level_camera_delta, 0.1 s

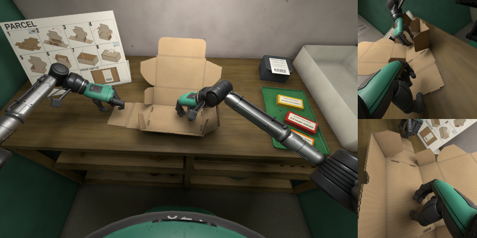R 28 523 388, 0 100 0, -74 0 67, 25, tips 15 27 124, 24 67 125, 6 66 125, -10 40 66, -22 39 59. L -269 519 415, 16 99 3, -99 16 1, 25, tips 17 -19 106, 16 -74 108, 6 -44 74, -10 -40 66, -22 -39 60. Base. Head 3 50. Camera 540, 0 81 58, 100 0 0

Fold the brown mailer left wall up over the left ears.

R501510499500500500497t501503501i500500500m500501500r500500500l500500500 L495522500498501501500t500500500i500500500m500500500r500500500l500500500 B500500500
